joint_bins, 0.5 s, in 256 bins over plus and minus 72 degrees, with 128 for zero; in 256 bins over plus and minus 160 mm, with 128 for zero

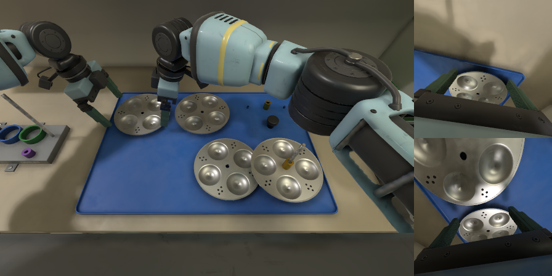R joints 115 -7 -92 51 97 -74 -33, 577 121 43, 0 26 -97, -100 -1 0, 110. L joints 121 49 -100 84 105 -74 -58, 575 285 43, 0 -25 -97, 100 0 0, 110. Torso joints 390. Base. Head 0 56. Camera 191 0 442, 56 0 -83, 0 -100 0

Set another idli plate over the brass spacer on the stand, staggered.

124 125 127 123 126 130 126 255 124 126 128 127 126 132 128 255 128 128 128 128 128 128
